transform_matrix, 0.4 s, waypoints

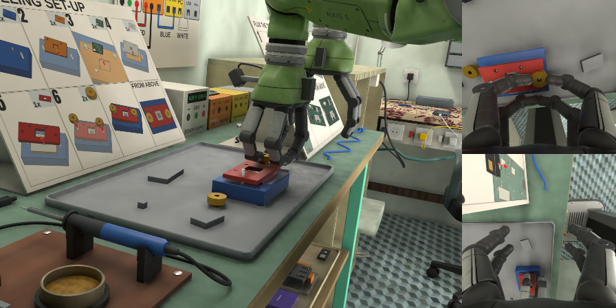R 411 -204 85, 0 0 -100, -100 0 0, 94, tips 18 -55 146, 18 55 147, -18 55 147, -18 -55 147. L 434 -42 42, -1 0 -100, -18 -98 0, 16, tips 19 16 130, 18 -16 130, -18 -6 129, -18 4 129. Base. Camera 232 619 222, 37 -90 -24, -91 -40 8
right matrix: -0.001 -1.000 0.003 0.411 -1.000 0.001 -0.003 -0.204 0.003 -0.003 -1.000 0.085; gripper: 0.094; thumb: 0.018 -0.055 0.146; index: 0.018 0.055 0.147; middle: -0.018 0.055 0.147; ring: -0.018 -0.055 0.147
left matrix: 0.984 -0.180 -0.006 0.434 -0.180 -0.984 0.002 -0.042 -0.006 -0.001 -1.000 0.042; gripper: 0.016; thumb: 0.019 0.016 0.130; index: 0.018 -0.016 0.130; middle: -0.018 -0.006 0.129; ring: -0.018 0.004 0.129
base: 0.000 0.000 0.000

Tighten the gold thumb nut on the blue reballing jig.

right matrix: -0.001 -1.000 0.002 0.412 -1.000 0.001 -0.003 -0.204 0.003 -0.002 -1.000 0.084; ring: -0.018 -0.055 0.146
left matrix: 0.480 -0.877 -0.004 0.444 -0.877 -0.480 0.005 -0.029 -0.007 0.001 -1.000 0.041; gripper: 0.001; thumb: 0.018 0.001 0.121; index: 0.019 0.007 0.116; middle: -0.018 0.014 0.115; ring: -0.018 -0.015 0.115
